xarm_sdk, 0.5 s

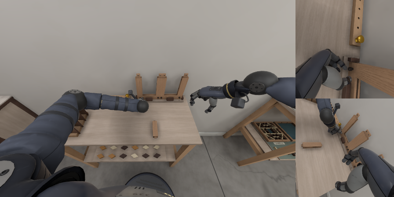R 480 -171 232, 0 0 -100, 54 84 0, 56, tips 15 11 125, 23 82 126, 6 82 125, -10 40 66, -22 39 59. L 623 177 50, 92 -12 -36, 19 -69 70, 9, tips 16 -30 124, 15 -64 126, 6 -44 74, -9 -40 66, -22 -39 59. Base. Head 12 47. Camera 128 17 618, 67 14 -73, 21 -98 0
right.set_servo_cartesian([479.6, -171.4, 231.7, 180.0, 0.0, 147.6])
right.set_gripper_position(495)
right.move_thumb(15.1, 11.3, 124.7)
right.move_index(23.4, 82.0, 125.6)
right.move_middle(6.5, 82.3, 125.4)
right.move_ring(-9.8, 39.9, 65.8)
right.move_little(-21.6, 39.5, 59.3)
left.set_servo_cartesian([623.4, 176.9, 49.9, 117.3, -37.8, 65.3])
left.set_gripper_position(84)
left.move_thumb(15.5, -29.5, 124.5)
left.move_index(15.3, -64.2, 125.7)
left.move_middle(5.8, -43.7, 74.3)
left.move_ring(-9.5, -40.3, 65.8)
left.move_little(-21.5, -39.4, 59.2)
base.move(0.0, 0.0, 0.0)
head.move(12.0, 47.0)

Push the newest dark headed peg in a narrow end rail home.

right.set_servo_cartesian([479.9, -171.6, 231.5, 180.0, 0.0, 147.6])
right.set_gripper_position(499)
right.move_thumb(15.2, 10.8, 124.7)
right.move_index(23.4, 82.4, 125.6)
right.move_middle(6.5, 82.6, 125.4)
right.move_ring(-9.9, 40.0, 65.6)
right.move_little(-21.4, 39.3, 58.8)
left.set_servo_cartesian([633.9, 177.9, 51.0, 117.3, -37.7, 65.5])
left.set_gripper_position(85)
left.move_thumb(15.7, -30.2, 124.5)
left.move_index(15.2, -64.1, 125.6)
left.move_middle(5.7, -43.9, 74.5)
left.move_ring(-9.5, -40.4, 65.4)
left.move_little(-21.4, -39.4, 59.2)
head.move(12.1, 47.0)
